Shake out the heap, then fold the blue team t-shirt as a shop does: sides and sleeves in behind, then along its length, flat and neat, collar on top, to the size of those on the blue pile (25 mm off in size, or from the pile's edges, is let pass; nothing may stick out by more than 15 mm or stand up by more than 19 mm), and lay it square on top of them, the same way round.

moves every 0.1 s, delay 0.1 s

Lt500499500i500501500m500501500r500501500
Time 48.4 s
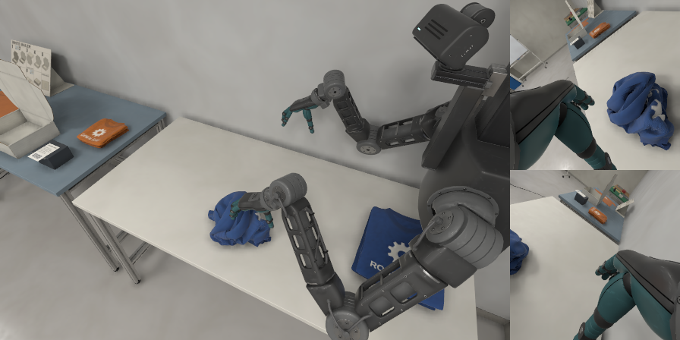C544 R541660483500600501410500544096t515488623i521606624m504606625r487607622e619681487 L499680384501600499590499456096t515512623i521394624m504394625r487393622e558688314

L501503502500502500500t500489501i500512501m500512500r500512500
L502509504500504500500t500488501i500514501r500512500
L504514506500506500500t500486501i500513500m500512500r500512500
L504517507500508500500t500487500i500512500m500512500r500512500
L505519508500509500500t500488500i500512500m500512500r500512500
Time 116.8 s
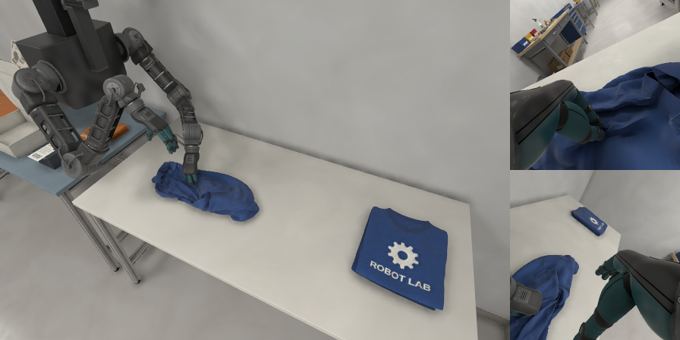C544 R416655448500600499590500457096t515488623i521606624m504606625r487607622e338676443 L426729472500600500501500600000t515463626i520450625m504449626r487452622e399682580

hold
Lm501509495
hold
hold
L500492502500499500500
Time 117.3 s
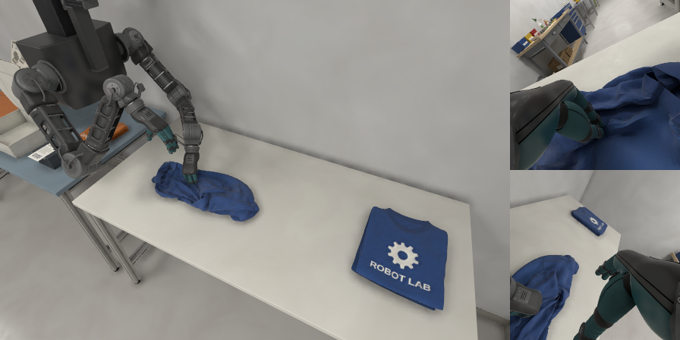C544 R416655448500600499590500457096t515488623i521606624m504606625r487607622e338676443 L426729472500600500501500600000t515459625i522449626m504453624r487453622e399682580

L500483503500498500500
L501476505500497500500
L502472505500497500500
L502470506500497500500
L501470505500497500500
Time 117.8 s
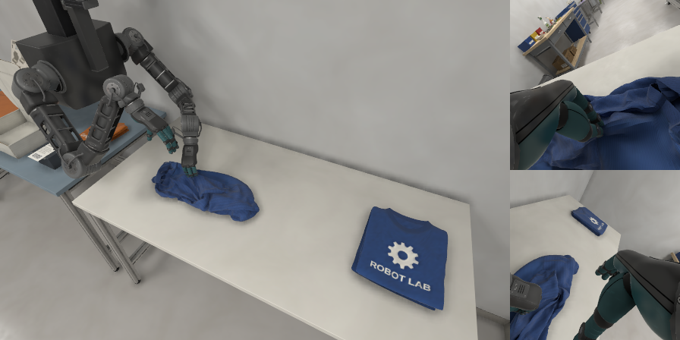C544 R416655448500600499590500457096t515488623i521606624m504606625r487607622e338676443 L426717474500600500496500600000t515458625i522449626m504453624r487453622e401681583

L500474505500497500500
L500480504500497500500
L501489502
hold
L500499500
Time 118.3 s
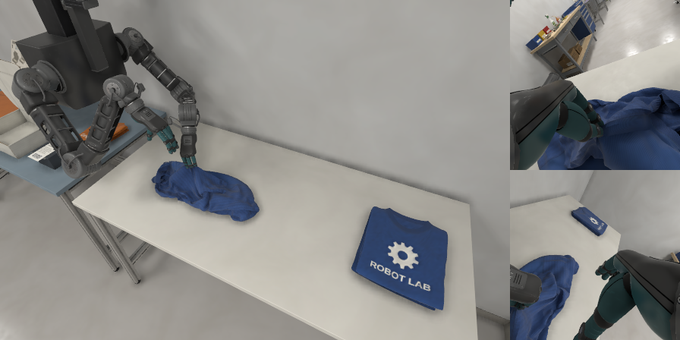C544 R416655448500600499590500457096t515488623i521606624m504606625r487607622e338676443 L427708476500600500493500600000t515458625i522448626m504453624r487453622e403680584

hold
hold
hold
hold
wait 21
L504492512500494500500
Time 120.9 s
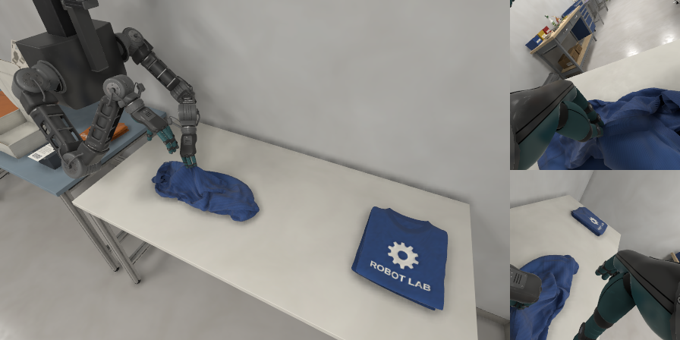C544 R416655448500600499590500457096t515488623i521606624m504606625r487607622e338676443 L427708476500600500493500600000t515458625i522448626m504453624r487453622e403680584

L508485524500488500500
L510482531500486500500
L509482531500486501500
L509481529500486501500
L509481529501486500500
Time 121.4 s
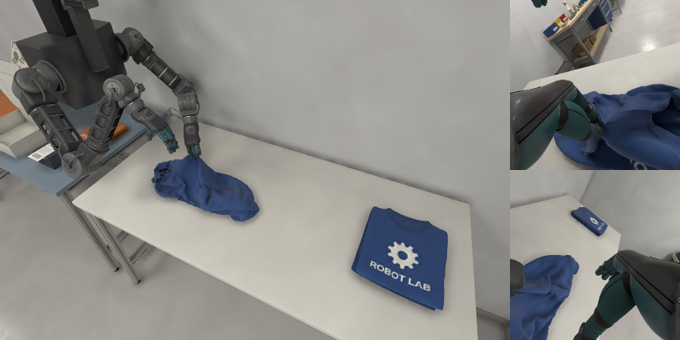C544 R416655448500600499590500457096t515488623i521606624m504606625r487607622e338676443 L430700488500600499473501596000t515457625i522448626m504453624r487453622e403681594

L501499502500500500500
hold
hold
hold
hold
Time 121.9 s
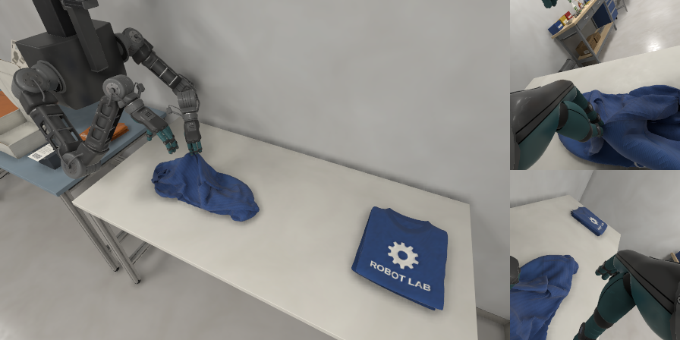C544 R416655448500600499590500457096t515488623i521606624m504606625r487607622e338676443 L430700488500600499473501596000t515457625i522448626m504453624r487453622e403681594

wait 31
Le493506495
Le482514488
Le474519482
Le471518480
R500500500 Le470516478
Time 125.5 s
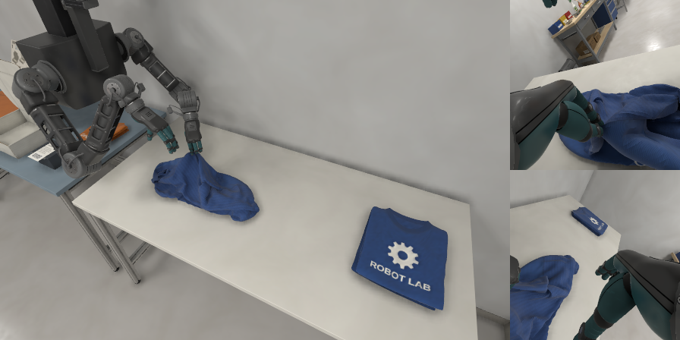C544 R416655448500600499590500457096t515488623i521606624m504606625r487607622e338676443 L430700488500600499473501596000t515457625i522448626m504453624r487453622e394687588

L501500501e470514477
Le474510479
hold
L501500500
hold
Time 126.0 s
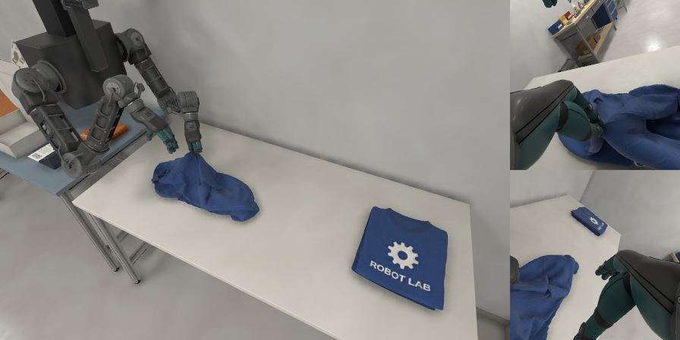C544 R416655448500600499590500456096t515488623i521606624m504606625r487607622e338676443 L430700488500600499473501596000t515457625i522448626m504453624r487453622e384692580

L500500500500499500500
hold
hold
hold
hold
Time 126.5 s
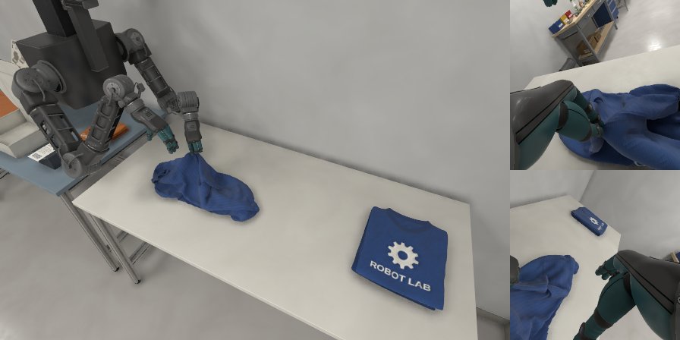C544 R416655448500600499590500457096t515488623i521606624m504606625r487607622e338676443 L430700488500600499472501596000t515457625i522448626m504453624r487453622e384692580

hold
L504499506500497500500e504500507
L508499513500493500500e509499516
L511498518500491500500e512498522
L512498521500489500500e513497525
L513497523500488500500e515495528
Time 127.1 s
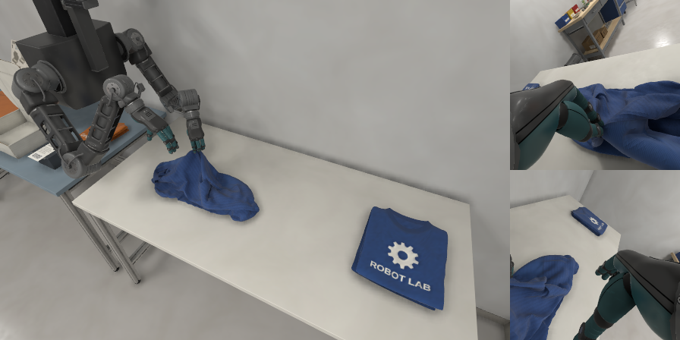C544 R416655448500600499590500457096t515488623i521606624m504606625r487607622e338676443 L433699492500600499465501594000t516457625i522448626m504453624r487453622e387691586

L515498525500487500500e511495526
L517497527500485500500e504498520
L517497528500484500500
L517498529501484500500
L518498530501484500500
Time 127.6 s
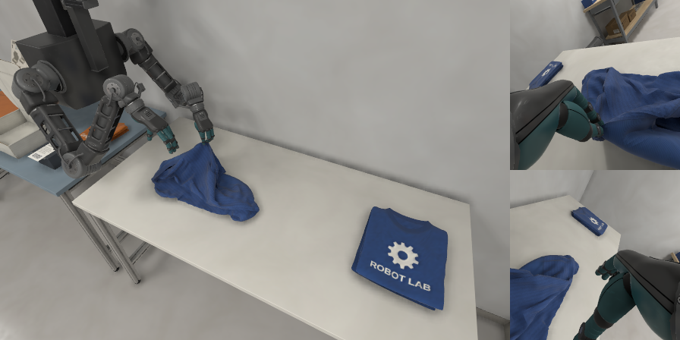C544 R416655448500600499590500457096t515488623i521606624m504606625r487607622e338676443 L441698506500600499442501581000t516457624i522447626m504453624r487453622e391690598

L518497530500484500500
L518498529500485500500
L517499531501485500500
L517499534502485500500
L515501535502487500500
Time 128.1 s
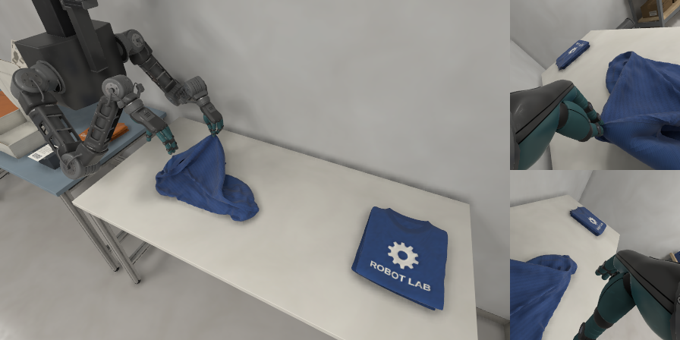C544 R416654446500600499590500456096t515488623i521606624m504606625r487607622e337676443 L451696519500600498420501560000t516456624i522447627m504453624r487453622e389691605

L514501536502488501500
L496502507501502500500 B500500500
hold
hold
hold
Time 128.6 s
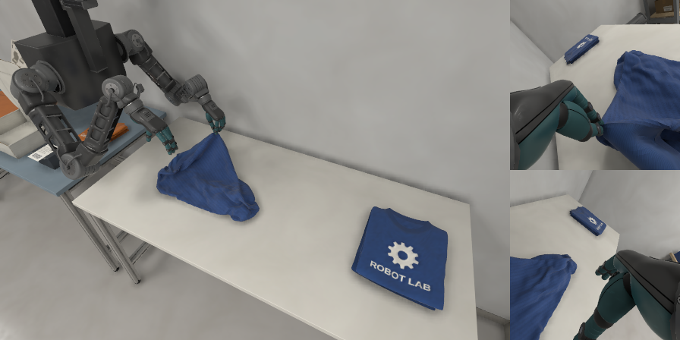C544 R416655446500600499590500456096t515488623i521606624m504606625r487607622e337676443 L452695521500600497418502557000t516456624i522447627m504453624r487453622e389691604

hold
L500500508501500500500e497502497
Le494504493
Le492505491
L500500500
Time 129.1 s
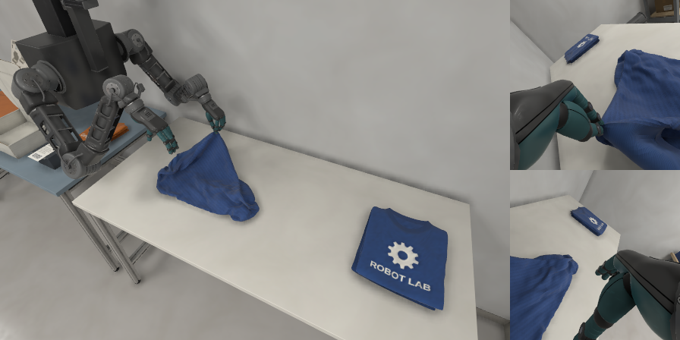C544 R416655448500600499590500457096t515488623i521606624m504606625r487607622e338676443 L452695523500600499418501557000t516456624i522447627m504453624r487453622e386692602

hold
hold
hold
hold
hold
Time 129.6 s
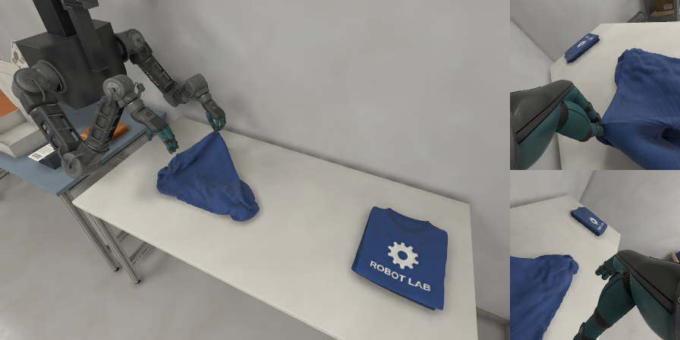C544 R416655448500600499590500456096t515488623i521606624m504606625r487607622e338676443 L452695523500600498418501557000t516456624i522447627m504453624r487453622e386692601

hold
hold
hold
hold
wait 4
R500499500 L500498500
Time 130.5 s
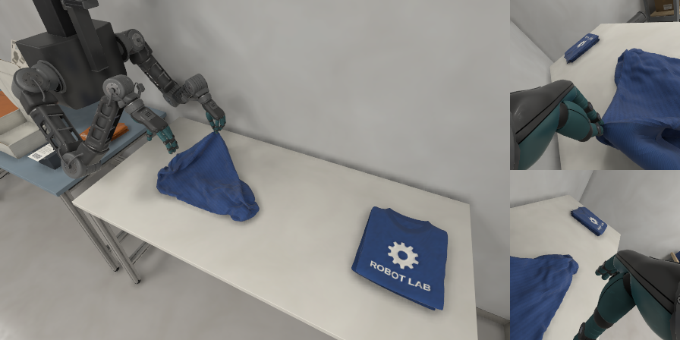C544 R416655448500600499590500456096t515488623i521606624m504606625r487607622e337676443 L452695523500600498418501557000t516456624i522447627m504453624r487453622e386692601

R500495500e500495500 L500494500e500495500
R500489500e500488500 L500489500e500488500
R500483500e499483500 L500483500e499482500
R500479500e500479500 L500479500e500479500
R500474500e502476500 L500474500e502477499
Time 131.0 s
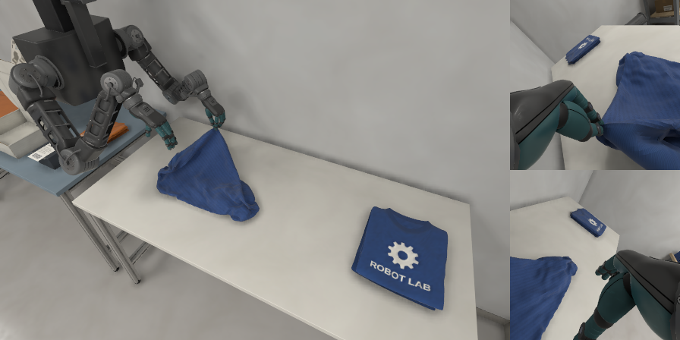C544 R416648448500600499590500456096t515488623i521606624m504606625r487607622e338669443 L452688523500600498418501557000t516456624i522447627m504453624r487453622e387686601

R501473500e503475500 L501474500e502477499
R501475500e502476500 L501475500e501477499
R500478500e500478500 L500477500e500478500
R499479500e499479500 L499478500e500478500
R500479500e499479500 L500479500e500478500
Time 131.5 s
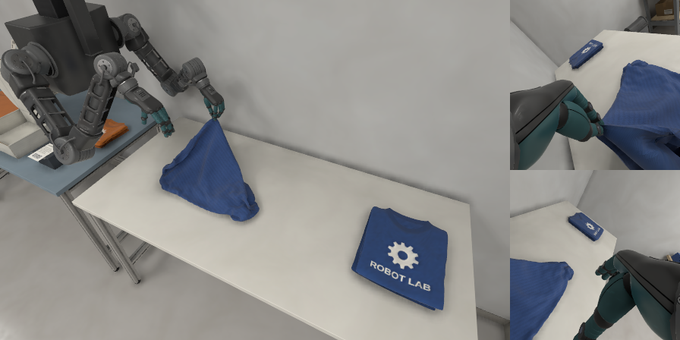C544 R416635448500600499590500456096t515488623i521606624m504606625r487607622e339656443 L452675523500600498418501557000t516456624i522447627m504453624r487453622e387674601

R500478500e500478500 L500478500e500478500
R500478500e500478500 L500478500e500478500
R500478500e500478500 L500478500e500478500
R500479500e500478500 L500478500e500478500
R500479500e500479500 L500479500e500479500
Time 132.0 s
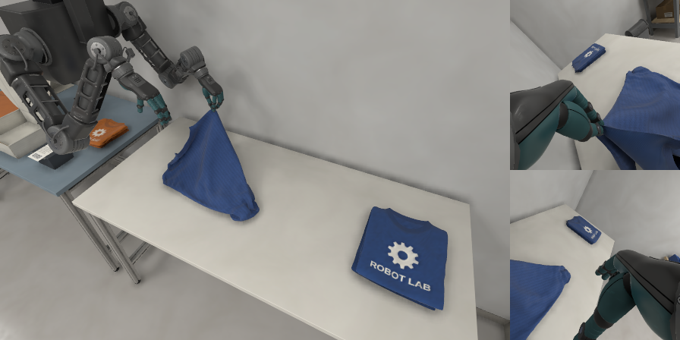C544 R416623448500600499590500456096t515488623i521606624m504606625r487607622e339645443 L452663523500600498418501557000t516456624i522447627m504453624r487453622e387662601

R500480500e500479500 L500479500e500479500
R500479500e500479500 L500479500e500479500
R500479500e500479500 L500479500e500479500
R500479500e500479500 L501479500e500479500
R500480500e500479500 L500480500e500479500
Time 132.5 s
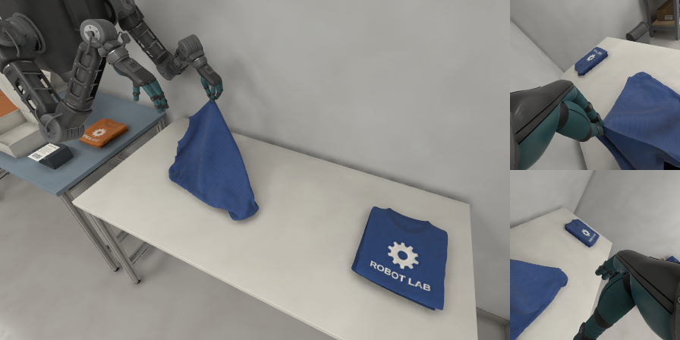C544 R416612448500600499590500456096t515488623i521606624m504606625r487607622e339633443 L452652523500600498418501557000t516456624i522447627m504453624r487453622e387651601

R500481500e499480500 L500481500e499479501
R500485500e496482500 L500484500e497480502
R500490500e497487500 L500489500e498485501
R500495500 Le499494501
hold
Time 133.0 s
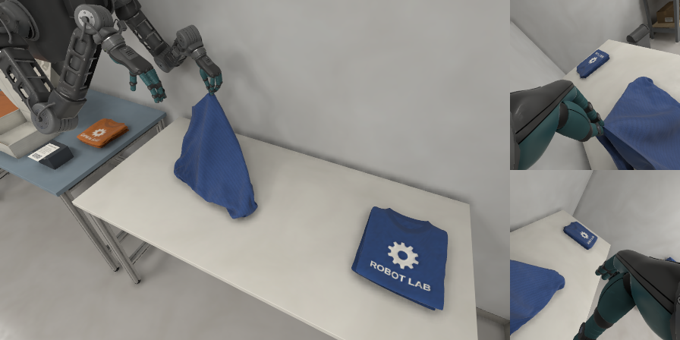C544 R416605448500600499590500456096t515488623i521606624m504606625r487607622e337626443 L452645522500600498418501557000t516456624i522447627m504453624r487453622e386642601

L500499501
hold
hold
hold
hold
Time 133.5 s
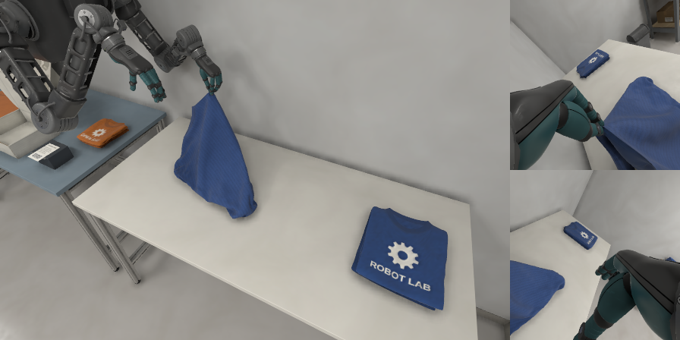C544 R416605448500600499590500456096t515488623i521606624m504606625r487607622e338626443 L452645523500600498418501557000t516456624i522447627m504453624r487453622e386643601

hold
hold
hold
hold
R500500500
hold
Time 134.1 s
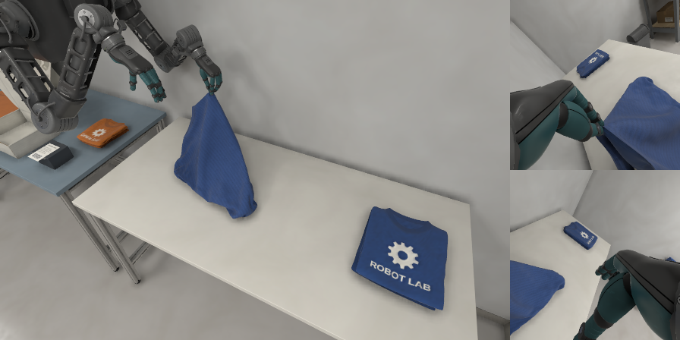C544 R416605448500600499590500456096t515488623i521606624m504606625r487607622e338626443 L452645523500600498418501557000t516456624i522447627m504453624r487453622e386643601

hold
R498510503t500504501i500496501m500495500r500495500
R495520507t500512501i500488501m500488500r500488500
R493528509i500486501m500488500r500488500
R492532510t500512500i500489500m500488500r500488500
R491537512t500512500i500489500m500488500r500488500
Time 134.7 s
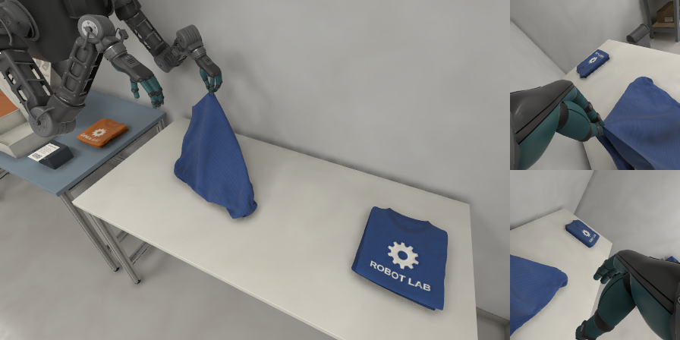C544 R413616451500600499590500456076t515501624i521591626m504593625r488593622e330632445 L452645523500600498418501557000t516456624i522447627m504453624r487453622e387643601

R490539513t500513500i500489500m500488500r500488500
R489543514t500505500i500499500m500499500r500495500
R489545514t501517498i500493499m500496499r500496500
R488547515501500500500t500503500i500498500m500498500
R488548516t501515498i500488499m500492499
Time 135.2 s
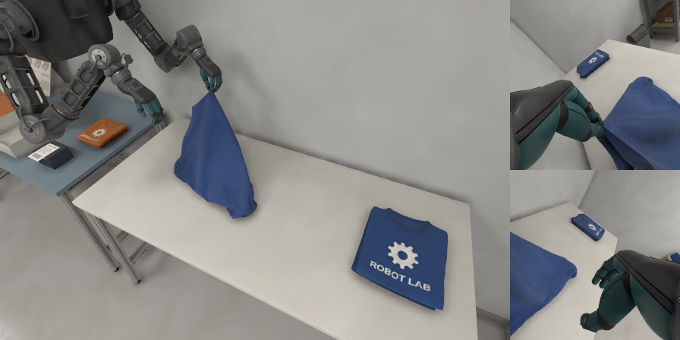C544 R408637458500600499590500457048t516518624i521580625m504583625r488582622e316640449 L452645523500600498418501557000t516456624i522447627m504453624r487453622e387643601

R488549516t499495500i500500501m500497500r500499500
R488549516i500502500
R488548515t499492501
R489547515
R490544514
